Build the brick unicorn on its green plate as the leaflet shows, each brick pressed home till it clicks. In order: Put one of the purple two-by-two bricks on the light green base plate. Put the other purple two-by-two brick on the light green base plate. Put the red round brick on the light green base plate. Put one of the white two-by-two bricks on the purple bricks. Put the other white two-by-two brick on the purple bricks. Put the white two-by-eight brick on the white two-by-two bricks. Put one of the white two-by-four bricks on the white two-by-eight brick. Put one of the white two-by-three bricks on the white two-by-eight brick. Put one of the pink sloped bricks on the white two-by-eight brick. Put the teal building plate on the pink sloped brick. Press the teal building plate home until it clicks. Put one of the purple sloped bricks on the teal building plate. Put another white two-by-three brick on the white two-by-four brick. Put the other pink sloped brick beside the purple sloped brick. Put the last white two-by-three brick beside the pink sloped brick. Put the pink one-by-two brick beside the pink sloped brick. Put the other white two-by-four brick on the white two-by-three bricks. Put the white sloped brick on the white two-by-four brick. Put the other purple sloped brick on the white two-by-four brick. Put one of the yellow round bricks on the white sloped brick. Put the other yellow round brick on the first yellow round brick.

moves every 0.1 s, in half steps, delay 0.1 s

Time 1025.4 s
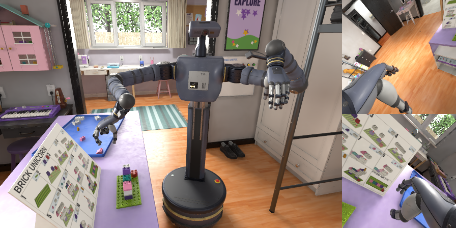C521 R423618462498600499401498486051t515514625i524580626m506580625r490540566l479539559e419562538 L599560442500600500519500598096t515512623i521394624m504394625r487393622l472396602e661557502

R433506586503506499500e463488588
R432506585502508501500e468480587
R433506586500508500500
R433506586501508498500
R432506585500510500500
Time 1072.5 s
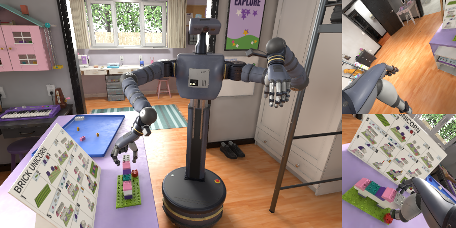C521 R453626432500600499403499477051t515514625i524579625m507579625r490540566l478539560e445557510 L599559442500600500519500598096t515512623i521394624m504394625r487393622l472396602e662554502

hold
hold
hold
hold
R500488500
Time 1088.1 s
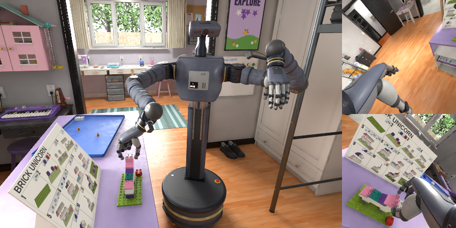C521 R458617428498600500401498488028t515517624i516576626m507544565r490541558l478540552e453559506 L599561442500600500519500598096t515512623i521394624m504394625r487393622l472396602e661556502

R500466500m500500506r500501504l501499504
R501478503i500501500l501499504
Rm500500503r500501503
R500500500r500500502
hold
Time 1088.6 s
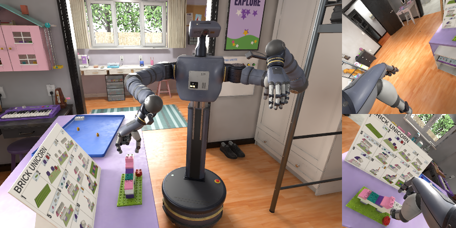C521 R458610428498600500401498488032t515514624i515579626m507544574r490541564l479539559e452556506 L599561442500600500519500598096t515512623i521394624m504394625r487393622l472396602e661556502

hold
Rt500497500i501504500m499500504
Rt500489501i503512501m499502521
Rt500480500i505521500m498523541r500499501
Rt500480499i506519499m500555543
Rt500485498i506511498m501552526
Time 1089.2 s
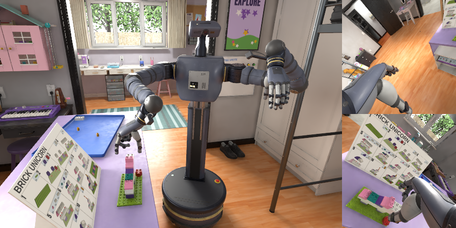C521 R458610428498600500401498488064t515498625i519598626m504556610r490541566l479539559e452556506 L599561442500600500519500598096t515512623i521394624m504394625r487393622l472396602e661556502

Ri503505499m502536507
Rm501515500
hold
R500496500t500503501i500496500m500496499
R500478500t500512502i500488501m500489500
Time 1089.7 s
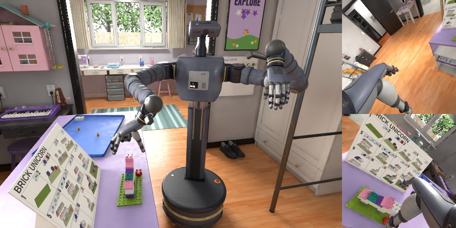C521 R458610428498600500401498488096t515488623i523604625m506605626r490540566l479539559e452556506 L599561442500600500519500598096t515512623i521394624m504394625r487393622l472396602e661556502

R495458504t500516501m500488500e491472504
R472450525i501494499m500488500
R447454547t500509499i501493499m500488500
R427474562499500497500t500511500i500491499m500488500
R418492569t500507500i500490500m500495500
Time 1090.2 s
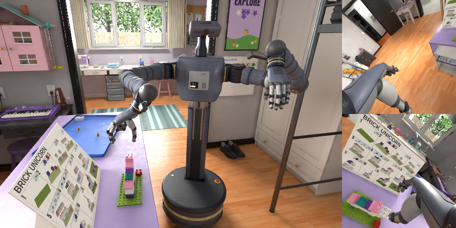C521 R450599435498600499401498488065t515507624i524588626m506585625r490540566l479539559e444550510 L600561442500600500519500598096t515512623i521394624m504394625r487393622l472396602e661556502

R417504570502500497500t500505500i500495500m500496500e422498571
R420508570t500501500i500499500e429498574
R420508570t500508499i500497499m500494499r500500498l500501499e435500580
R420508570501500498500t500501500i500498500m500499500r499500500l500501500
R419506572i500499500m500501500r500500501l500500501
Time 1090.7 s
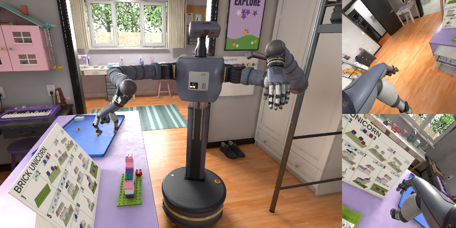C521 R428601455500600500401500488047t515516624i524579625m506577625r490540565l479539559e423550531 L599561442500600500519500598096t515512623i521394624m504394625r487393622l472396602e661557502

R417506570501500498500r500500501
R419510572501498498500
R420508570e467498586
R420508570501500498500
R420508570
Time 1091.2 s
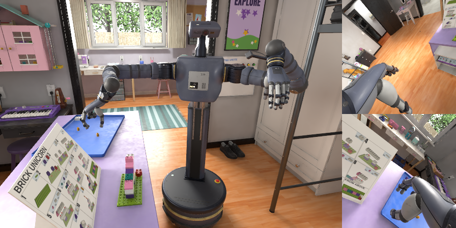C521 R405603475501600500401501487050t515514624i524579625m506579625r490540566l479539560e411551555 L599560442500600500519500598096t515512623i521394624m504394625r487393622l472396602e661557502

R420510573501500498500
R422510574499500497500
R425510576
R429510578501500498500
R431512582
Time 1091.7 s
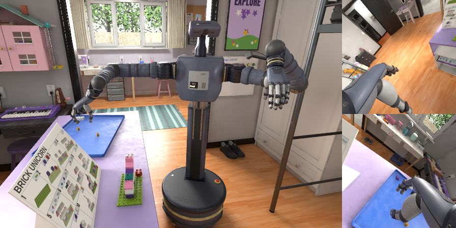C521 R386605493503600500401503487050t515514624i524579625m506579625r490540566l479539560e407553578 L599561442500600500519500598096t515512623i521394624m504394625r487393622l472396602e661556502

R433514583
R436516585498500499500
R438516586499500497500
R441516588e513502565
R445518590e517504563
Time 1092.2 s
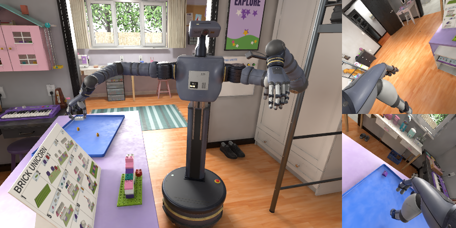C521 R366610519505600500401505487050t515514624i524579625m506579625r490540566l479539560e410552599 L599561442500600500519500598096t515512623i521394624m504394625r487393622l472396602e661556502

R448520593501498498500e518502561
R451520592e520500558
R452520593e520500553
R451520595e519500545
R452522593501500498500e519500538
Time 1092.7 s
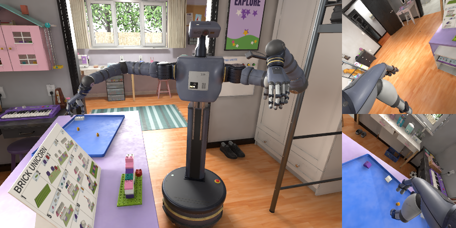C521 R352616545506600501401506486050t515514624i524579625m506579625r490540566l479539560e416553615 L599560442500600500519500598096t515512623i521394624m504394625r487393622l472396602e661557502

R454522594e518500535
R453522596499500497500e519504529
R453522596e515504524
R454520594e509506515
R454520594e507512512
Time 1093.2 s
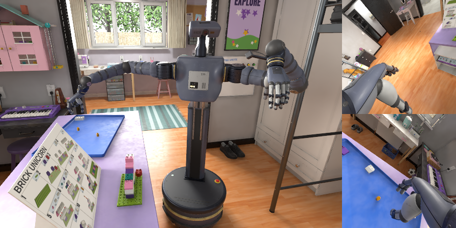C521 R339622572509600501401509486050t515514624i524579625m506579625r490540566l479539560e420553624 L599561442500600500519500598096t515512623i521394624m504394625r487393622l472396602e661556502

R452522593501500498500e502518501
R452522593
R454526591
R456534588
R465542570500500500500
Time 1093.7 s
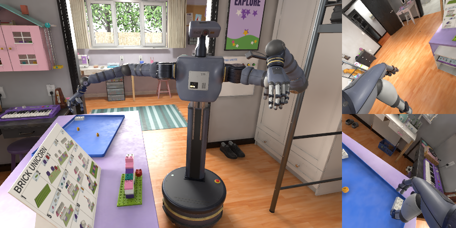C521 R326629598510599501402510486050t515514624i524579625m506579625r490540566l479539560e420558623 L599561442500600500519500598096t515512623i521394624m504394625r487393622l472396602e661556502

R475546550
R486538526
R495526508
R501518503
R502510501
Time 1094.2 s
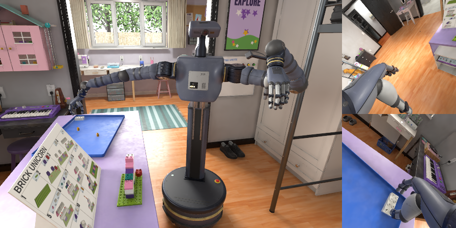C521 R322639607510599501402510486050t515514624i524579625m506579625r490540566l479539560e417567615 L599561442500600500519500598096t515512623i521394624m504394625r487393622l472396602e661556502

R500504500
hold
hold
hold
R500512500
R501524498e499524487
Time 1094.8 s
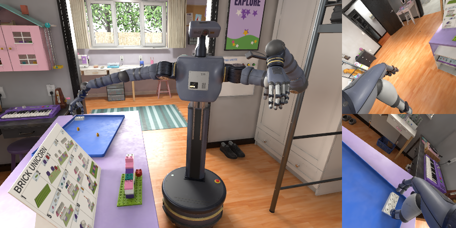C521 R322640607510599501402510486050t515514624i524579625m506579625r490540566l479539560e417568614 L599561442500600500519500598096t515512623i521394624m504394625r487393622l472396602e661556502

R509520501
R521508504501500498500
R526500507
R527498506
R527498503
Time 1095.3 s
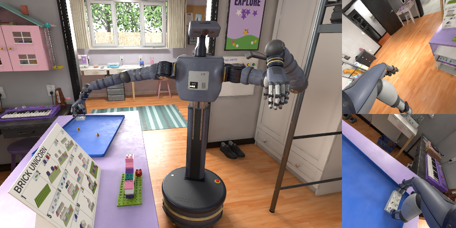C521 R325644608511599502402511486050t515514624i524579625m506579625r490540566l479539560e419570619 L599561442500600500519500598096t515512623i521394624m504394625r487393622l472396602e661556502

R525500502
R526500504
R524498503
R512490503500504500500
R502482501501510503500
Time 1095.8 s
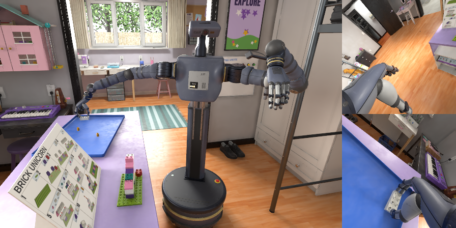C521 R332643609511599502402511486050t515514624i524579625m506579625r490540566l479539560e425566628 L599561442500600500519500598096t515512623i521394624m504394625r487393622l472396602e661556502

R498488499502520501500
R498494499502530501500
R498498499503534502500
R500498500503536502500e486466484
R501498498502536504500
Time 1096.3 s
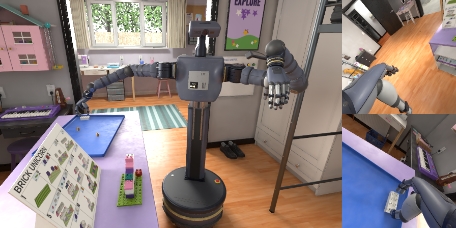C521 R332641609509600501401509507050t515514624i524579625m506579625r490540566l479539560e424560628 L599561442500600500519500598096t515512623i521394624m504394625r487393622l472396602e661556502

R500500500502536504500
R498502499503536502500
R498500499503536502500
R500500500502536504500
R502500501501538503500
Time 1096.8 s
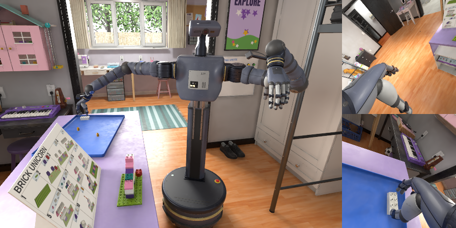C521 R332641609507600501409505541050t515514624i524579625m506579625r490540566l479539560e420555623 L599561442500600500519500598096t515512623i521394624m504394625r487393622l472396602e662556502

R500500500502538501500
R498500499503536502500
R499500497501536503500
R500500500501536503500
R500500500502536501500
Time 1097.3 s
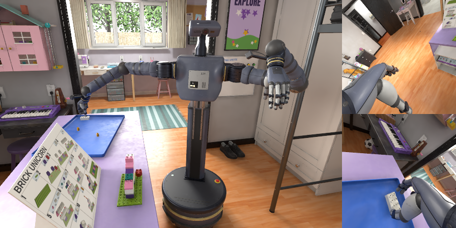C521 R332641609504600500429503570050t515514624i524579625m506579625r490540566l479539560e416555616 L599561442500600500519500598096t515512623i521394624m504394625r487393622l472396602e661556502

R500500500502536501500
R500500500501536503500
R500500500501536503500
R500500500502536501500
R500500500502534501500
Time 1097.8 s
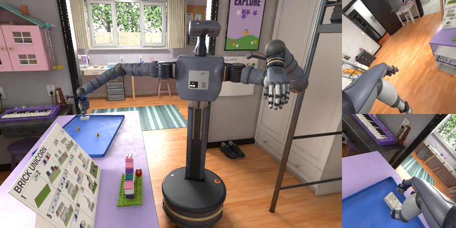C521 R332641609502600500455501589050t515514624i524579625m506579625r490540566l479539560e412556605 L599561442500600500519500598096t515512623i521394624m504394625r487393622l472396602e661556502

R500500500501530503500
R500498500501524503500e491506454
R500498500500516500500
R500500500500510500500
hold
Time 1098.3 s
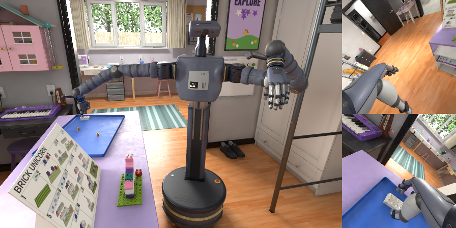C521 R331641609500600500482500598050t515514624i524579625m506579625r490540566l479539560e408557591 L599561442500600500519500598096t515512623i521394624m504394625r487393622l472396602e661556502

R502500501500502500500
hold
R500500500
hold
hold
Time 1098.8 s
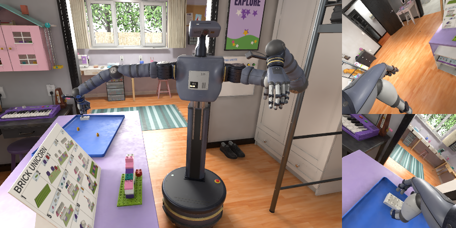C521 R331641609500600500485500599050t515514624i524579625m506579625r490540566l479539560e408557590 L599561442500600500519500598096t515512623i521394624m504394625r487393622l472396602e661556502

R499514502t500505500i500496500m500496500
R497530501i500495500m500495500
R498530499t500505500i500495500m500495500
R498524499t500504500i500495500m500495500
Rt500504500i500495500m500495500
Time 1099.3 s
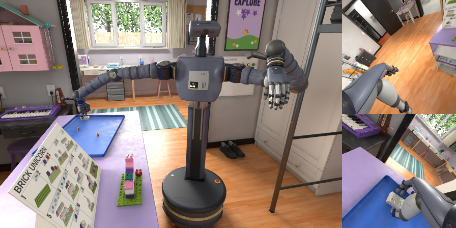C521 R331646609500600500485500599041t515519624i524574625m506575625r490540566l479539560e408562584 L599561442500600500519500598096t515512623i521394624m504394625r487393622l472396602e661556502

R502502501t500504500i500495500m500495500
Rt500504500i500495500m500495500
Rt500504500i500495500m500495500
Rt500499500i500495500m500495500
Rt500506499i499498499m500498499
